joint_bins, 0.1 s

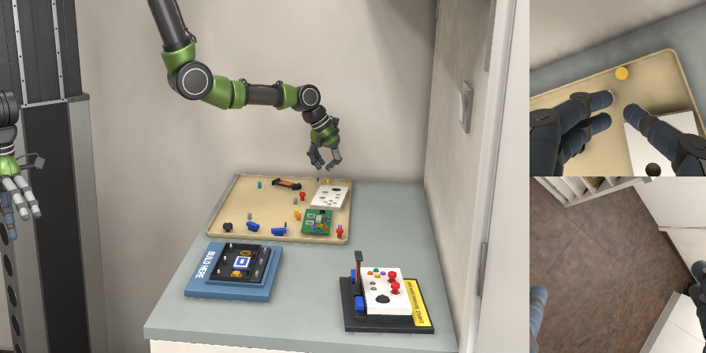R joints 0 -35 130 0 -99 0, 310 -220 1004, 58 -1 -82, 82 0 58, 126, tips 0 -75 146, 12 74 147, -12 74 147. L joints 73 11 72 17 -52 109, 209 738 908, -30 30 -91, 93 32 -20, 10, tips 0 14 145, 12 -13 146, -12 -12 147. Torso joints 823. Base. Camera 1600 -653 1534, -73 61 -32, 64 77 0

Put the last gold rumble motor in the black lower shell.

128 128 128 128 128 128 255 128 128 128 128 128 128 128 128 128 129 131 123 127 131 129 23 128 130 128 128 126 128 128 126 128 128 128 128 128
